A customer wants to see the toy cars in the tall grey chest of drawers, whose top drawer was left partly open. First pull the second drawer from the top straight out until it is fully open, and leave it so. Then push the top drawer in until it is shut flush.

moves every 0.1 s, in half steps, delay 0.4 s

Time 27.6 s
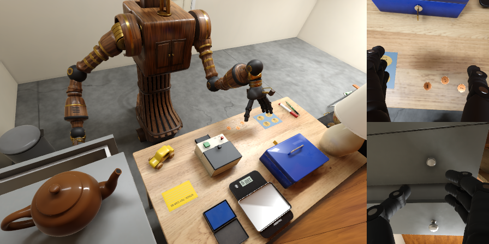C548 R396714347542500409591500542056t500463645i523536647m500536647r477536647e362661467 L611652403527582450412500452126t500576645i523426647m500426647r477426647e568668483

R504500492t500502500i500499500m500499500r500499500
R508500484t500508499i500496500m500496500r500496500
R516500471t500503500i500498500m500498500r500498500
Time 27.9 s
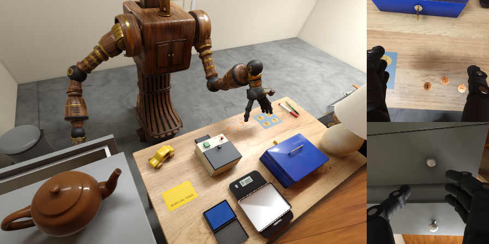C548 R396714347542500409591500542056t500463645i523536647m500536647r477536647e362661467 L611652403527582450412500452126t500576645i523426647m500426647r477426647e568668482

R522498459t500509498i500495499m500495499r500495499
R529496446t500498500i500499500m500499500r500499500
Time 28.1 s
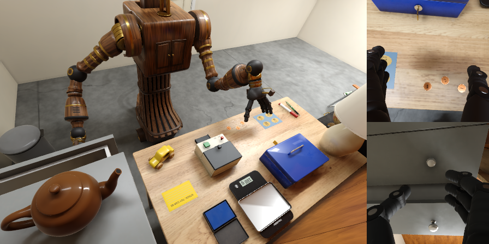C548 R396714347542500409591500542055t500463645i523536647m500536647r477536647e362661467 L611652403527582450412500452126t500576645i523426647m500426647r477426647e568668482

R537496435
R541496425
